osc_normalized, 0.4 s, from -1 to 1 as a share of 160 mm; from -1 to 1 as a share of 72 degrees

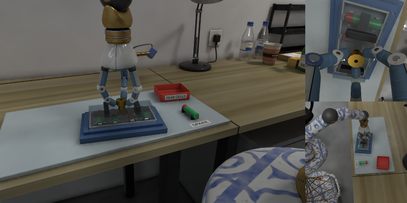R 550 17 91, 0 -1 -100, -73 69 -1, 30, tips 0 -22 146, 20 10 145, -21 12 147. Base. Camera 92 300 326, 69 -59 -41, -64 -76 1

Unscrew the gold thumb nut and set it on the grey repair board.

[-0.001, -0.001, 0.002, -0.001, -0.007, -0.622, 0.51, 0.000, -0.011, 0.006, 0.004, 0.012, 0.006, 0.000, 0.000, 0.000, 0.000, 0.000, 0.000]
